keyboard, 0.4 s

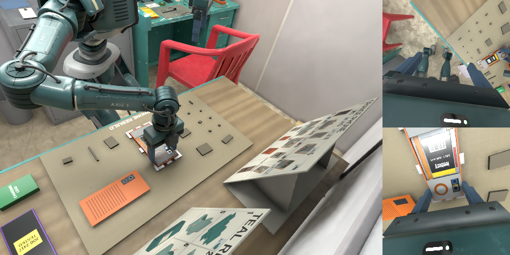R -19 582 441, 0 100 1, 76 0 65, 73. L 69 341 794, 0 100 0, -25 0 -97, 110. Base. Camera 614, 9 72 69, 99 -12 0

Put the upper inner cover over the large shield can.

R> r1 z15
